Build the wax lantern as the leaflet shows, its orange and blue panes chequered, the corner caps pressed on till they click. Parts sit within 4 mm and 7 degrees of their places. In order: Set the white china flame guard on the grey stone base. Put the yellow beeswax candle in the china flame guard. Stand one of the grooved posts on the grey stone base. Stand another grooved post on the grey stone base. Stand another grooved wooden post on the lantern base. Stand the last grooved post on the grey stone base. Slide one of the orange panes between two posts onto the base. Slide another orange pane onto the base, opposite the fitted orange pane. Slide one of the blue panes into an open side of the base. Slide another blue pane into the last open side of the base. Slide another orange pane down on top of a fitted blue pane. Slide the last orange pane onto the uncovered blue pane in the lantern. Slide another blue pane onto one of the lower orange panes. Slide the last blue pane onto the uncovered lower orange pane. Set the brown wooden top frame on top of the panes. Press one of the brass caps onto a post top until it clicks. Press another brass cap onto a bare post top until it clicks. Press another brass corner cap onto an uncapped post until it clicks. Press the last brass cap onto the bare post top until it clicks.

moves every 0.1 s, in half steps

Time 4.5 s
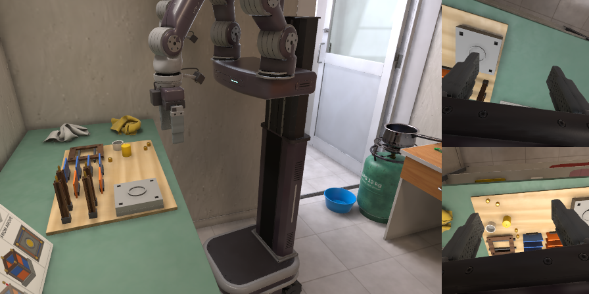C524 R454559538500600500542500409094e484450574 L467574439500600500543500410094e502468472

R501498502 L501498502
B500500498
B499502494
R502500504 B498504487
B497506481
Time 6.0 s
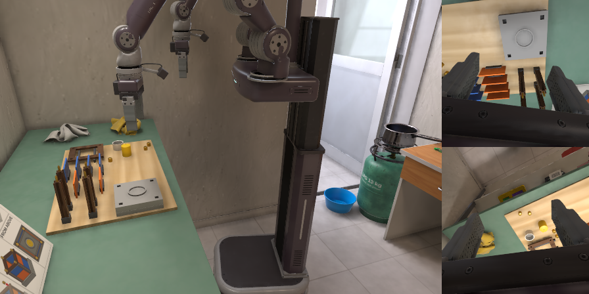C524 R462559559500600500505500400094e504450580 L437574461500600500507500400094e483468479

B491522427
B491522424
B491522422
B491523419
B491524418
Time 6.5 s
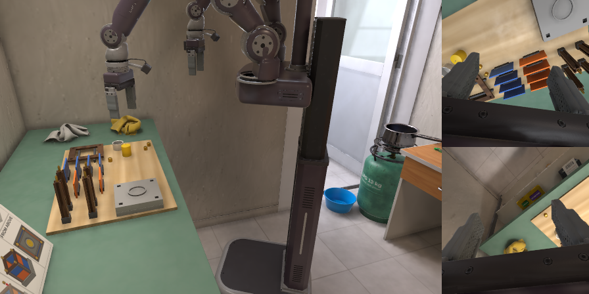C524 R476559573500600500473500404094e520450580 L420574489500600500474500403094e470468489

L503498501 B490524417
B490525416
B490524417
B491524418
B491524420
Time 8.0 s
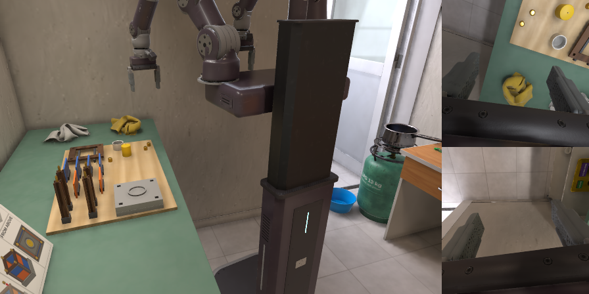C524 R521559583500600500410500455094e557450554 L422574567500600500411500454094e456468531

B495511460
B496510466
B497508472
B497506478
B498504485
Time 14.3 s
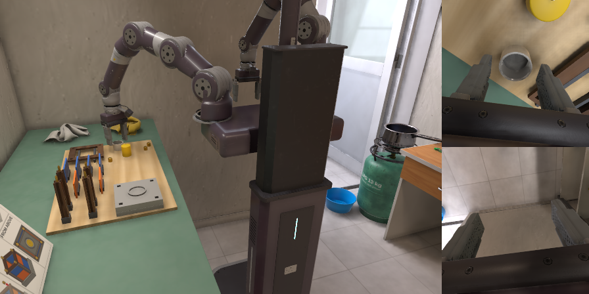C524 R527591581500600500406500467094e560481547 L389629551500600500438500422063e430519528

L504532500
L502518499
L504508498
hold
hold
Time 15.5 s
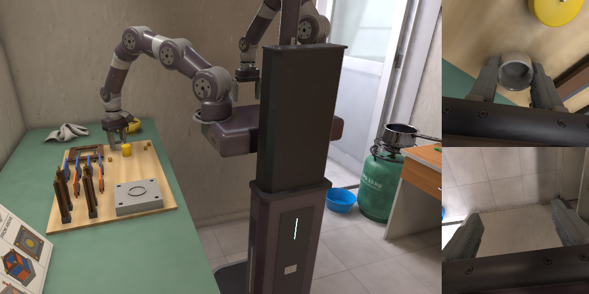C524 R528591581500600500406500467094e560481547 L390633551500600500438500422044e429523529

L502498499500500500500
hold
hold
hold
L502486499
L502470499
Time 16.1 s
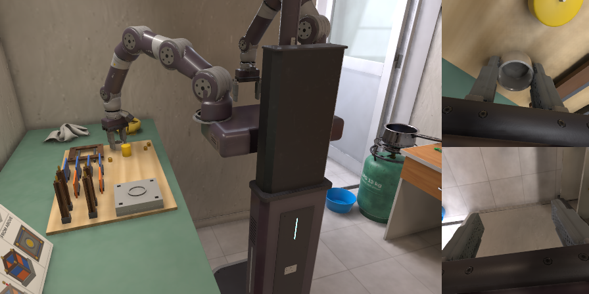C524 R527591581500600500406500467094e560481547 L389632551500600500438500422044e429522529

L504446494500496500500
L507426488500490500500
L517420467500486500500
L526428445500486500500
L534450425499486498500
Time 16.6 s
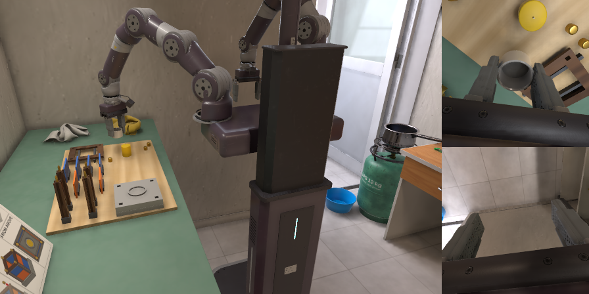C524 R528591581500600500406500467094e560481547 L393615544499600501445500416045e436507522

L542476413499486498500
L544492409499488498510
L543500412499490498500
L526500445497494499492
L511498481
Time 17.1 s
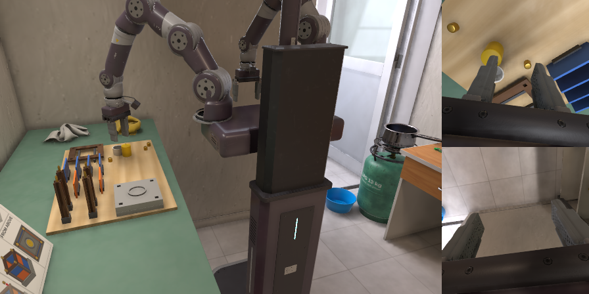C524 R528591581500600500406500467094e560481547 L402612523500600501454501411039e440498510

hold
hold
R502498499 L502496499
R504494498 L502492499
R504492498e500492500 L504490498e500492500
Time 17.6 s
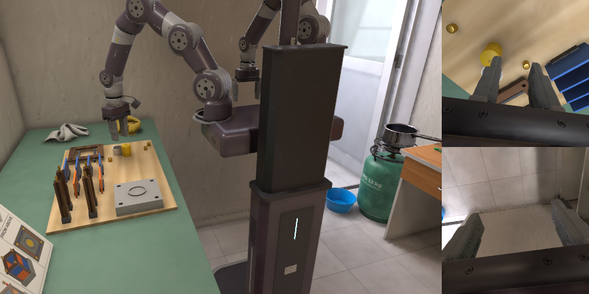C524 R527590581500600500406500467094e560481547 L403611523500600500454500411039e440497511

R504494498
R502498499 L502498499
hold
hold
hold
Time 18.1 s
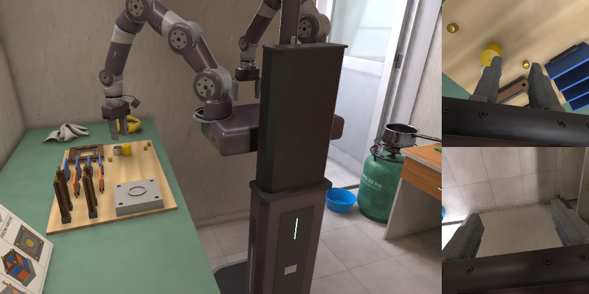C524 R527590581500600500406500467094e560480547 L403611523500600500454500411039e440497511

L502488499501500502503
L500480504501498502513
L488486521
L476498541500498500509
L470524553500496500500
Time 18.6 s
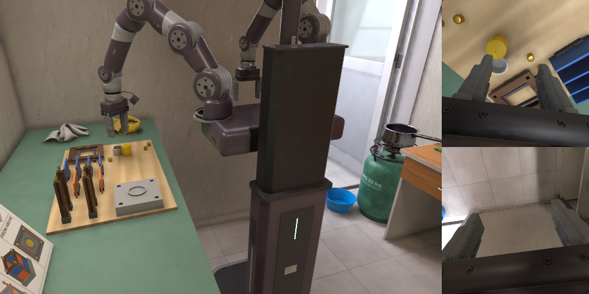C524 R528590581500600500406500467094e560480547 L400609528500600500455500411061e440497513

L468546553500496500500
L475556544500496500500
L486554529
L494542514
L500526504503498501503
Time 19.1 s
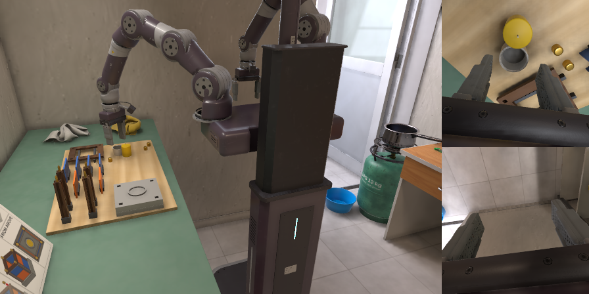C524 R527590581500600500406500467094e560480547 L393622538500600499458500409061e432511521

L502510499
L502500499501500502500
hold
hold
hold
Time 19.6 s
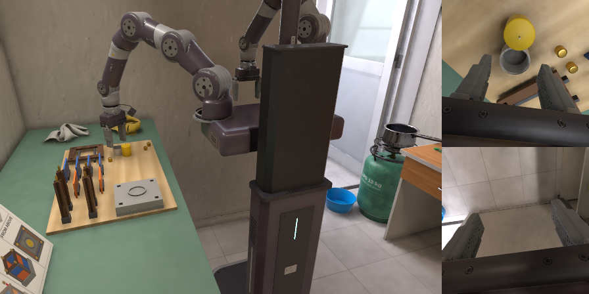C524 R527590581500600500406500467094e560480547 L393624539500600500458500409064e431512521

hold
L504506498
L504516498
L504528500
L504534500
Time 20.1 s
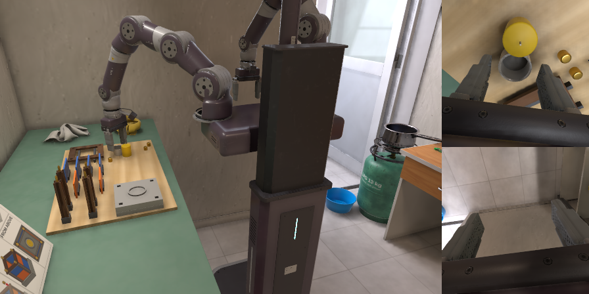C524 R527590581500600500406500467094e560480547 L393629539500600500458500409064e430515522

L503528501
L502520499
L502508499
hold
hold
L504498498500500500475
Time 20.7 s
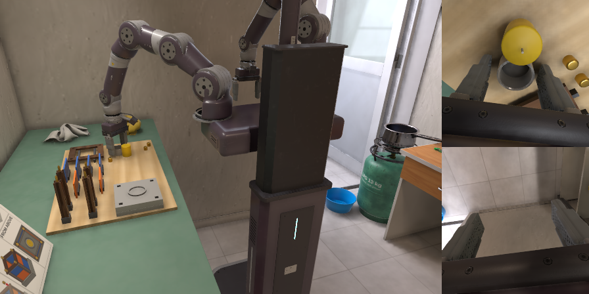C524 R527590581500600500406500467094e560480547 L393633539500600500458500409064e429518523

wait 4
L502498499500500500494
hold
hold
L500486500
L496472500
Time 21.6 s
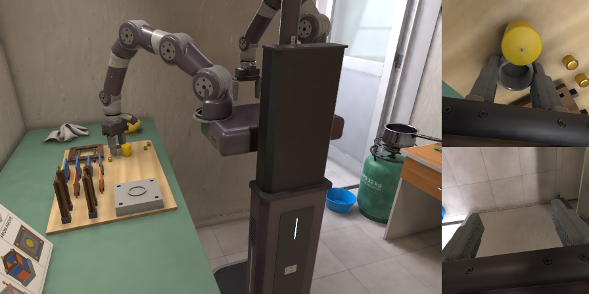C524 R527590581500600500406500467094e560480547 L393632539500600500458500409044e429518522

L492452502
L491434504500498500500
L496418502500494500500
L500406500500490500500
L504398494500488500500
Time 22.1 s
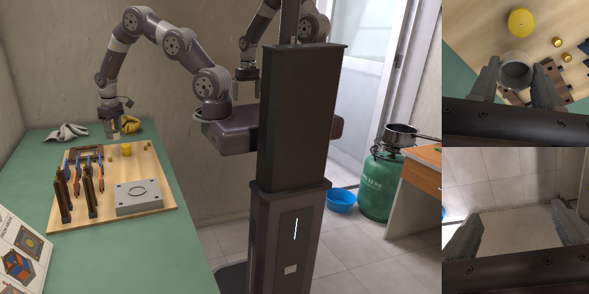C524 R527590581500600500406500467094e560480547 L391614539499600500462500407044e435506519

L508400485500488500500
L521418461500486500500
L533440437499484498500
L542474422499486498500
L548502412499486498500
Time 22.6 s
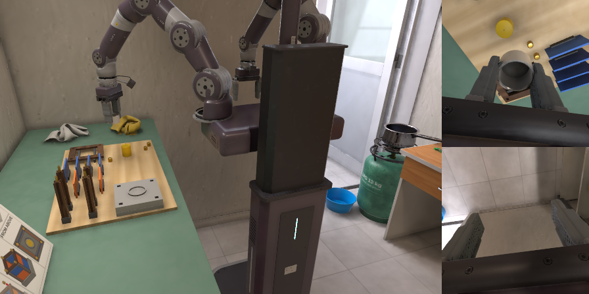C524 R528590581500600500406500467094e560480547 L396595529499600501473501404044e446491510

L549516409499488498500
L548520407497488499500
L548522407498488501500
L549522409500490500500
L551522408499490498500
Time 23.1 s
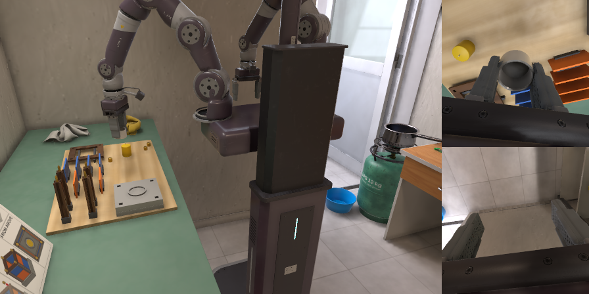C524 R527590581500600500406500467094e560480547 L409601505499600501485501401044e450487498

L549522409497488499500
L549522409498488501500
L549522409498490501500
L548522407497488499500
L549522409497488499500
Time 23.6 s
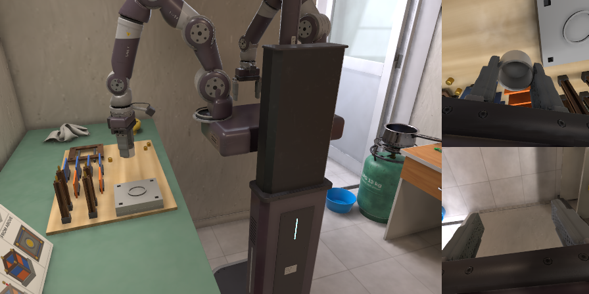C524 R527590581500600500406500467094e560480547 L422607480499600501495501400044e452487484

L550526411497488499500
L547530414497488499500
L542538423497488499500
L534544438497490499500
L522538463498492501500
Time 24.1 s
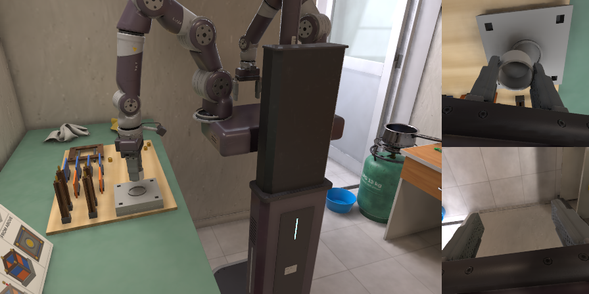C524 R528589581500600500406500467094e560480547 L435617457500600501507501400044e452494467

L511528486
Re500502500 L505516497e484512486
hold
hold
hold
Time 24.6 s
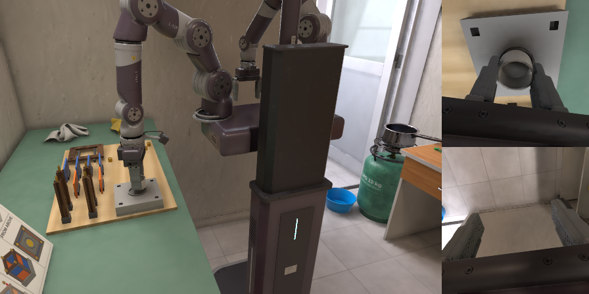C524 R528590581500600500406500467094e560481547 L436621455499600500509500400044e449497464

L498504496
L493512495
L493518495
L496518497
L502510499500500500500
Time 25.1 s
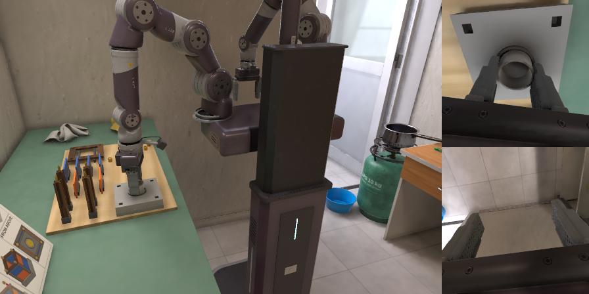C524 R527589581500600500406500467094e560481547 L434625454500600500509500400044e447500462

hold
hold
hold
L503502501500500500513
hold
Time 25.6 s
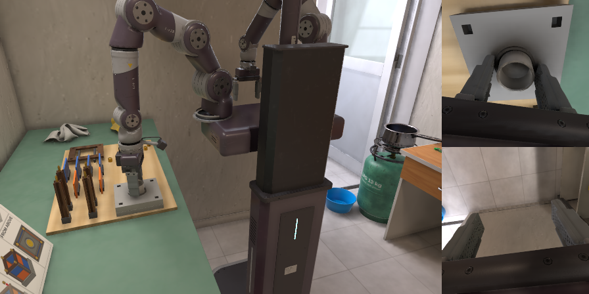C524 R528590581500600500406500467094e560481547 L434626454500600500509500400057e446500462

hold
hold
L503496501
L503486501
L501472502
L498454510
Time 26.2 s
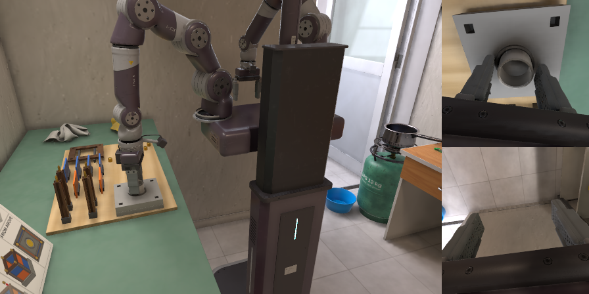C524 R528589581500600500406500467094e560481547 L434623454500600500509500400057e448498463

L494440523
L483448551
L472466579
L467482592
L466492595
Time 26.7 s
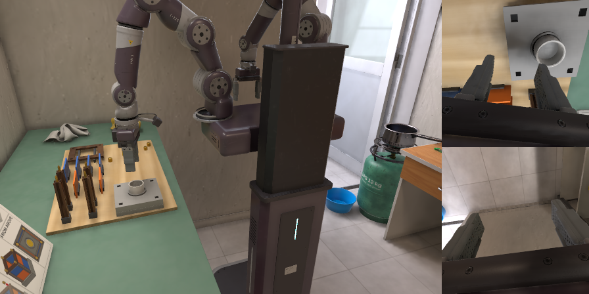C524 R528590581500600500406500467094e560481547 L430612467500600500509500400057e451489478

L466496595
L466498595
L468498594
L466498595
L466498595
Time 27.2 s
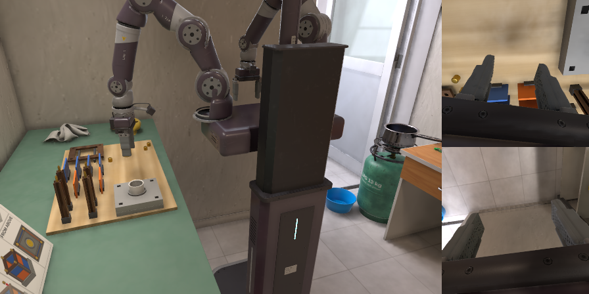C524 R528590581500600500406500467094e560481547 L418611494500600499509499400057e446491494

L469498596
L469496596
L466498595
L468500594
L469504591
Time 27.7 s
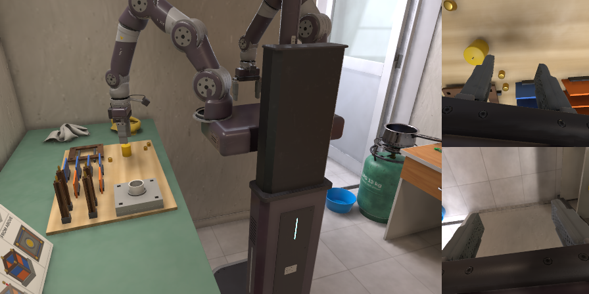C524 R527590581500600500406500467094e560481547 L409611520500600500509500400057e443495509

L473518580
L477528567
L487530542
L495524518
L502512504
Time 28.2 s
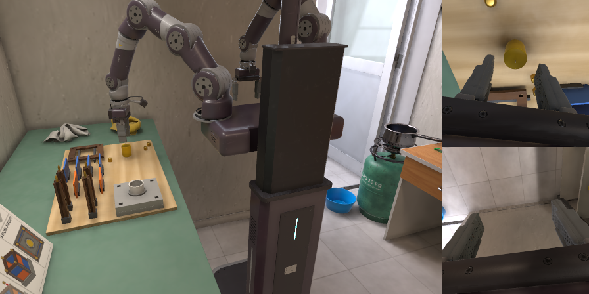C524 R527590581500600500406500467094e560481547 L403618535500600500509500400057e438503518

hold
hold
hold
L500508500
L499518498
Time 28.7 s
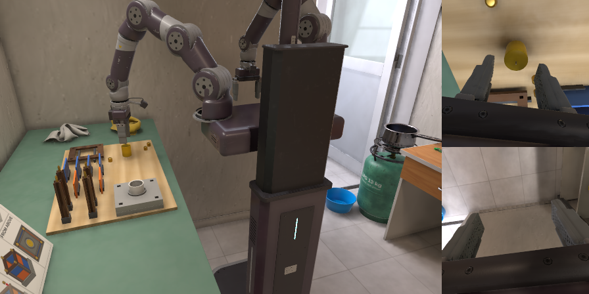C524 R528590581500600500406500467094e560481547 L403619535500600500509500400057e437504519

L501530497
L501538497500500500500
L504532498
L504520498
L502508499
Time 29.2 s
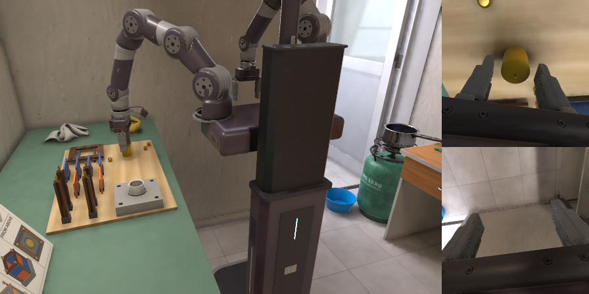C524 R527590581500600500406500467094e560481547 L403628535500600500509500400057e434510520

hold
L504498498
L504498498500500500474
hold
hold
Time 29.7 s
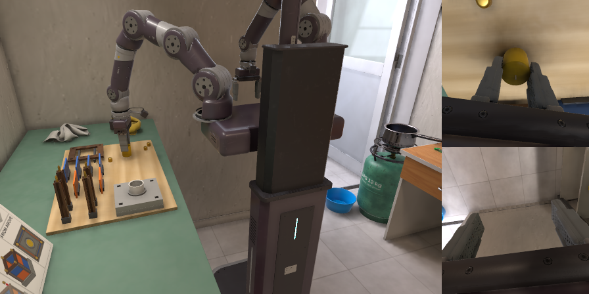C524 R527590581500600500406500467094e560481547 L403628535500600500509500400036e433510520

hold
hold
L502498499500500500494
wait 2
L502484499
L504470494
L514460469
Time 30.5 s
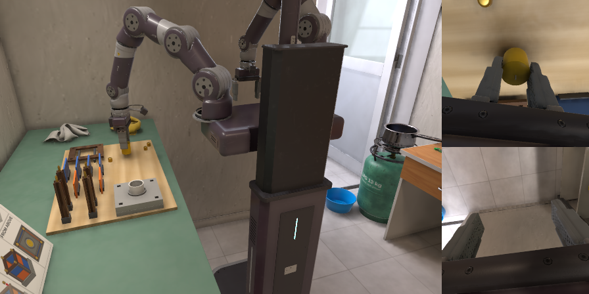C524 R527590581500600500406500467094e560481547 L403625534500600500509500400035e435508520

L524458441
L532462420
L535468409
L539474403
L539476403
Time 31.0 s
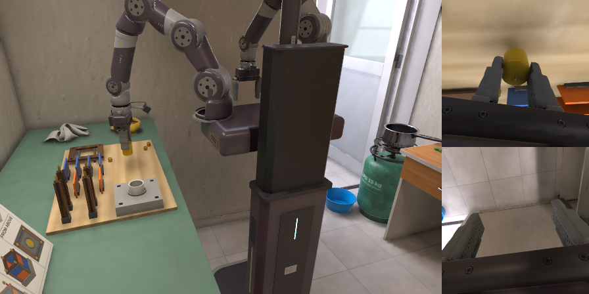C524 R527590581500600500406500467094e560481547 L412616510500600501509501400035e441497505

L539476403
L538474401
L538476401
L540476400
L539476403
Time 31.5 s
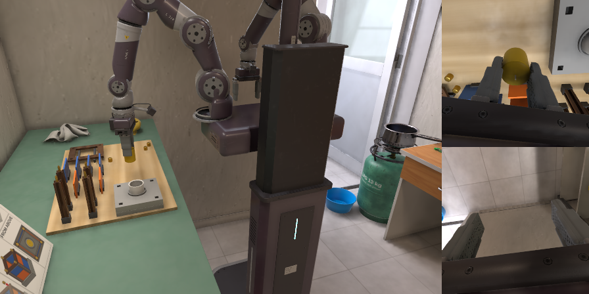C524 R528590581500600500406500467094e560481547 L423609484500600501509501400035e449489489

L539476403
L538478401
L538482401
L538496410
L533508421
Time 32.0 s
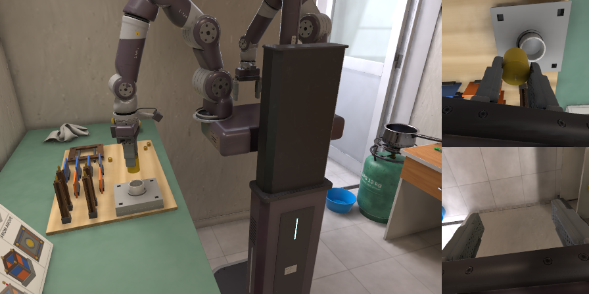C524 R528590581500600500406500467094e560481547 L433606459500600501509501400035e458486474

L520518450
L509522478
L504514496
L502504499
hold
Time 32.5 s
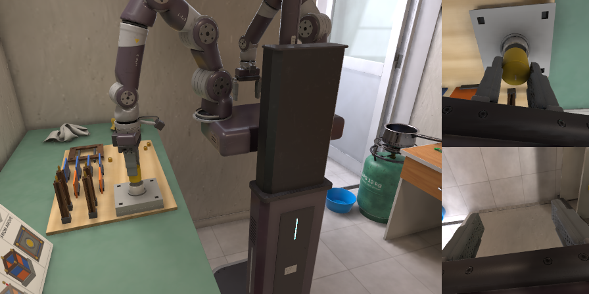C524 R527590581500600500406500467094e560481547 L434610454500600500509500400035e457489469

hold
L504504500
L504512500
L502518499
L502522499
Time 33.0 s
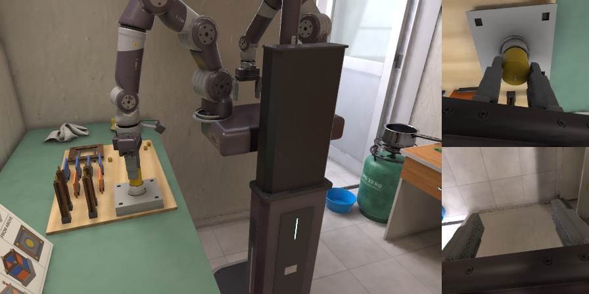C524 R528590581500600500406500467094e560481547 L434613453500600500509500400035e455491467

L503524501
L503524501
L503522501
L501516502
L501506502
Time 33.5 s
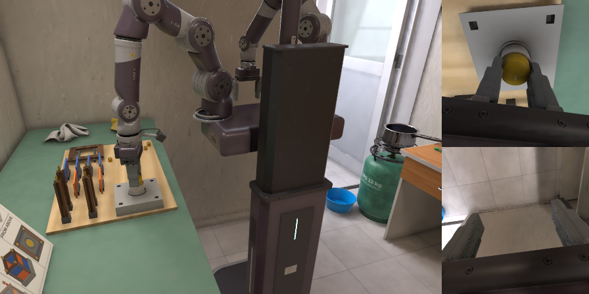C524 R528589581500600500406500467094e560481547 L435619454501600500509500400035e451496465

L503500501
hold
hold
L502500499500500500514
hold
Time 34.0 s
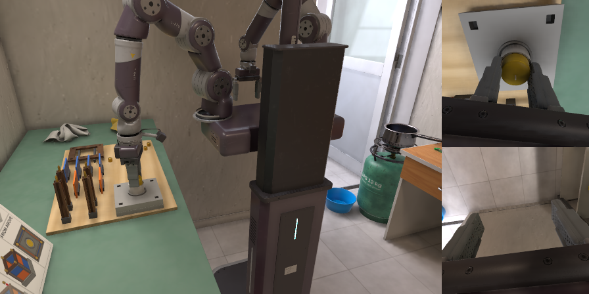C524 R528590581500600500406500467094e560481547 L434619453500600500509500400049e451496465

hold
hold
L503492501
L503482501
L498466501
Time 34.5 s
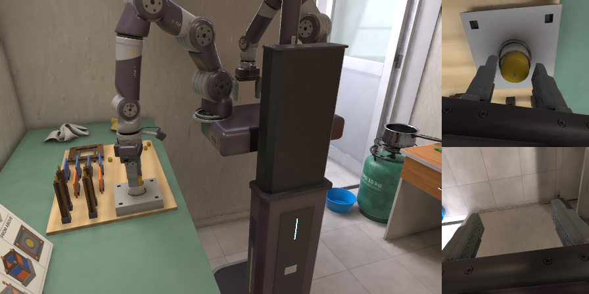C524 R528590581500600500406500467094e560481547 L434617453500600500509500400049e452494465

L493446499500498500500
L476438496500494500497
L451438491500488500500
L431444487502484499497
L421450485502484499500
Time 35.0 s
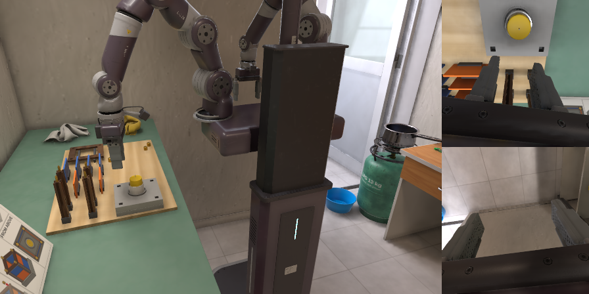C524 R528590581500600500406500467094e560481547 L422601451500600500519500402043e456487471

L417454485500484500497
L417458485501482502500
L429480486501482502500
L444510490498484501500
L464528495498488501500
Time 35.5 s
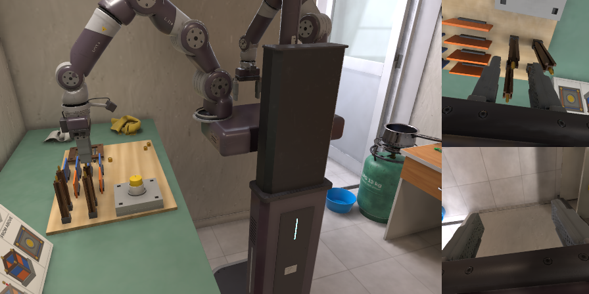C524 R528590581500600500406500467094e560481547 L403597447501600500534500406040e448491470

L486530498
L500520500
L504506500
L504500500501500502500
hold
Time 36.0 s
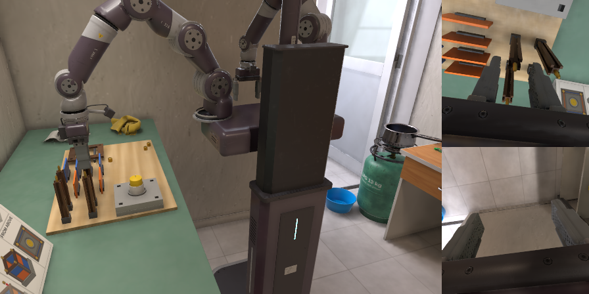C524 R528590581500600500406500467094e560481547 L402601447500600500535500406040e445494469

hold
L503506501
L503514501
L503526501
L503534501
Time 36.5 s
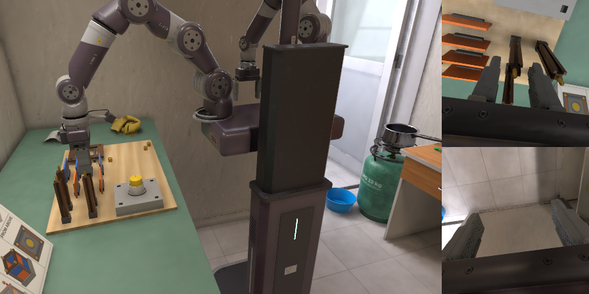C524 R528590581500600500406500467094e560481547 L402605447500600500535500406040e444496468

L502528499
L502518499
L503508501
hold
hold
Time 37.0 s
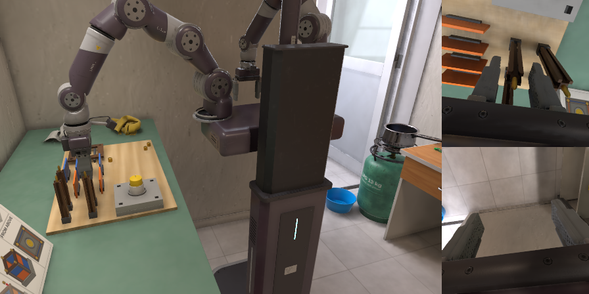C524 R528590581500600500406500467094e560481547 L402609447500600500535500406040e442499467

L501498502500500500471
hold
L502498499
hold
hold
L503498501500500500493
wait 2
